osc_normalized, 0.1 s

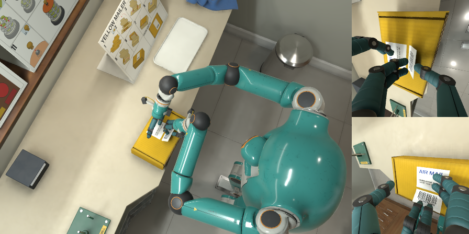R 547 16 952, 2 50 -86, -3 -86 -51, 80, tips 0 -42 145, 12 55 147, -12 54 147. L 474 -7 935, 39 5 -92, -92 6 -39, 11, tips 0 16 143, 12 -12 145, -12 -12 145. Base. Camera 404 449 2390, 5 -34 -94, -92 -38 9

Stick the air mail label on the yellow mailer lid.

[-0.011, -0.085, 0.027, 0.004, 0.004, -0.021, -0.09, 0.000, 0.000, 0.000, 0.000, -0.019, 0.000, 0.000, -0.017, 0.001, -0.011, 0.002, -0.019, -0.009, 0.109, -0.011, 0.86, 0.000, 0.001, 0.007, 0.000, -0.010, 0.005, 0.000, -0.009, 0.007, 0.000, 0.000, 0.000]
